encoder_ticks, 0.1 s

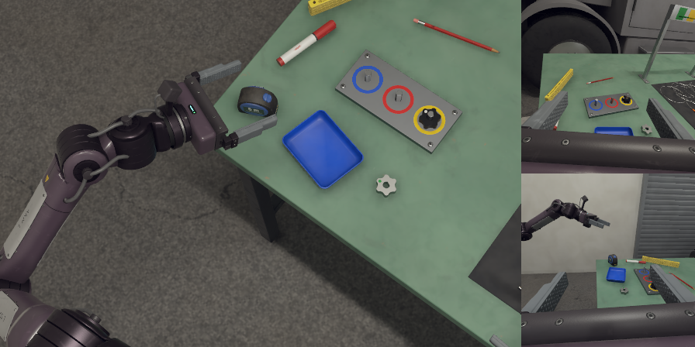R joints 5 84 -13 103 -19 64 -123, 476 -250 282, 17 98 -7, 98 -17 11, 110. L joints -6 46 22 124 -49 -12 -112, 550 271 264, 85 -44 -28, -44 -90 8, 106. Torso joints 750. Camera 162 -140 1528, 21 24 -95, 56 -83 -9
2103,3003,1901,3216,1828,2777,646,110,1974,2571,2303,3461,1493,1912,773,106,750

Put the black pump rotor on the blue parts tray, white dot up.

2101,3004,1903,3216,1829,2777,647,110,2142,2601,2108,3416,1475,1799,821,90,749
